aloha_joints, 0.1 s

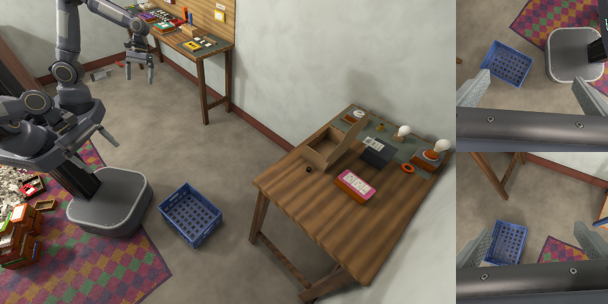R joints 53 35 82 110 96 -65 65, 529 -234 307, 57 -10 -82, -17 -99 0, 110. L joints 22 14 15 97 6 73 74, 425 231 306, -6 -50 -86, -99 12 0, 110. Torso joints 568. Base. Camera 1029 -590 856, -13 64 -76, 98 20 0
[0.387, 0.250, 0.265, 1.694, 0.099, 1.281, 1.298, 1.00, 0.923, 0.617, 1.431, 1.917, 1.671, -1.138, 1.133, 1.00, 0.568, 0.000, 0.000, 0.000]

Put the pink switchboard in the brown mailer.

[0.386, 0.251, 0.265, 1.693, 0.099, 1.282, 1.299, 1.00, 0.924, 0.617, 1.431, 1.917, 1.671, -1.138, 1.132, 1.00, 0.568, 0.008, 0.045, -0.036]
